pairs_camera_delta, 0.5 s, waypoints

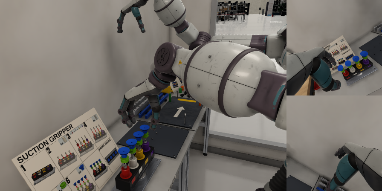R -66 -358 1176, 4 93 36, -91 -12 40, 119, tips 21 -14 152, 30 130 154, 6 130 155. L -4 91 726, 4 93 36, 91 12 -40, 60, tips 21 -18 153, 34 -98 155, 9 -99 155. Base. Camera 670, -4 -93 -36

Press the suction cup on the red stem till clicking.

done
